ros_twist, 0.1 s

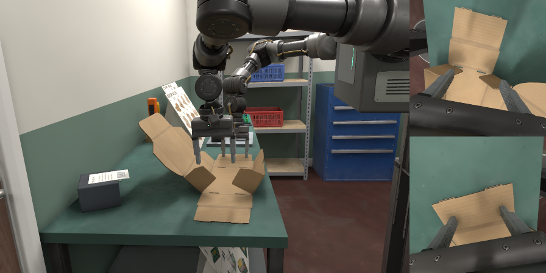R 493 -219 16, 0 18 -98, -100 -3 0, 85. L 494 172 128, -5 -5 -100, 100 6 -5, 89. Base. Camera 329 951 396, 24 -94 -24, -97 -23 -4

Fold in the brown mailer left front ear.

right_twist: {linear: {x: 0.000, y: 0.000, z: 0.000}, angular: {x: 0.00, y: 0.00, z: 0.00}}
right_gripper: {position: 0.085}
left_twist: {linear: {x: 0.022, y: 0.020, z: 0.004}, angular: {x: 0.03, y: 0.11, z: 0.01}}
left_gripper: {position: 0.110}
cmd_vel: {linear: {x: 0.000, y: 0.000}, angular: {z: 0.00}}
